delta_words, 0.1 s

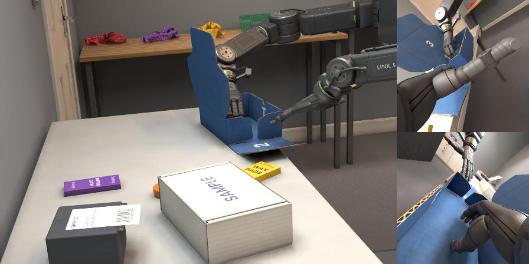R 75 450 1535, 2 99 -15, 15 -15 -98, 48, tips 12 9 104, 17 70 105, 3 70 105, -10 70 102, -23 72 91. L 234 431 1334, -6 100 4, 74 7 -66, 81, tips 102 0 26, 23 -121 81, 3 -128 86, -14 -122 82, -32 -104 71. Base. Camera 1270, -2 29 96, 100 7 0

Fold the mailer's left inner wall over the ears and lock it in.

R right 2 down 12 tipnear 1 tipright 1 open 5t506495501i500500500m500500500r500500500l500500500 L right 54 down 36 away 1 tipaway 8 cw 1 tipleft 8t500500500i500500500m500500500r500500500l499499500 B500500500
